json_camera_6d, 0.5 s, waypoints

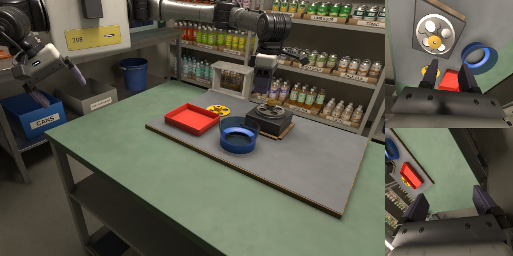R -324 -94 656, 41 72 56, -83 55 -10, 94. L 217 -127 809, -5 88 47, -43 41 -81, 44. Base. Camera 468, 2 -86 -51
{"right": {"position": [-0.324, -0.094, 0.656], "rotation": [0.380, 0.419, -0.825, -0.830, 0.548, -0.104], "gripper": 0.094}, "left": {"position": [0.217, -0.127, 0.809], "rotation": [0.903, 0.238, -0.358, -0.427, 0.406, -0.808], "gripper": 0.044}, "base": [0.000, 0.000, 0.000]}

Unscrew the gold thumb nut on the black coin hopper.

{"right": {"position": [-0.324, -0.094, 0.656], "rotation": [0.380, 0.419, -0.825, -0.830, 0.548, -0.104], "gripper": 0.094}, "left": {"position": [0.262, -0.121, 0.833], "rotation": [0.847, 0.292, -0.445, -0.531, 0.423, -0.734], "gripper": 0.044}, "base": [0.000, 0.000, 0.000]}
